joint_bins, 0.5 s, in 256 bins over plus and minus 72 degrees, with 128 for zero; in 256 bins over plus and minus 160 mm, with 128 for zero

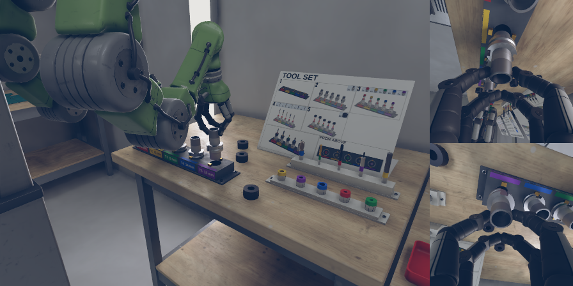R joints -22 -23 61 85 116 151 32, 432 -59 144, 13 4 -99, -30 95 0, 24, tips 19 -20 146, 18 20 146, -18 4 141, -18 -6 141. L joints 19 -27 56 89 148 158 -57, 418 171 149, 12 -52 -84, 97 23 0, 24, tips 19 19 146, 18 -21 146, -18 -5 140, -18 5 140. Torso joints 742. Base. Camera -162 -595 425, 68 63 -38, 66 -75 -4

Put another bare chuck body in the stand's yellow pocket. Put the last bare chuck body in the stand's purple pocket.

128 130 122 130 132 124 131 19 128 128 128 128 128 128 128 128 128 128 128 128 127 130 124 129 131 124 129 20 128 129 129 129 127 128 128 128 128 128 128 128 128 128 128 128
